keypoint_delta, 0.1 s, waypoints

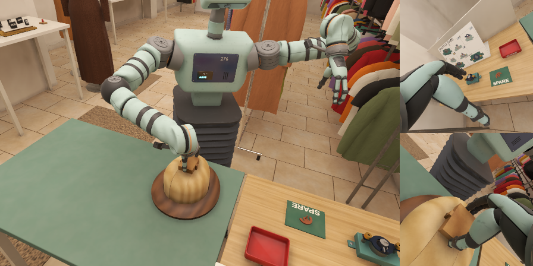R 9 591 614, 0 100 1, 38 -1 92, 58, tips 13 4 104, 18 75 105, 3 75 105. L 437 343 706, 0 100 0, -15 0 99, 81, tips 13 10 103, 18 -89 104, 3 -90 105. Base. Camera 721, 5 60 80, 100 -8 0

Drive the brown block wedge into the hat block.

R501505499503500514493500489t500499500i500499500m500499500 L501500500499500500499500500 B500500500
